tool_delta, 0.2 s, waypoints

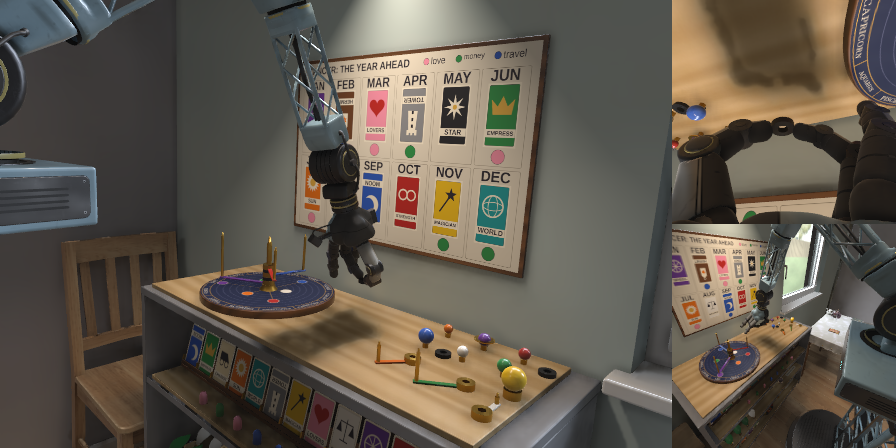R 79 309 1101, 29 94 18, -44 -4 90, 24, tips 0 -26 158, 30 102 173, 0 21 160, -30 110 169. Camera 1301, 1 16 99, 100 -5 0

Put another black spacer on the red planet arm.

R520548477502500504485t500504498i500495502m500494497r500499501
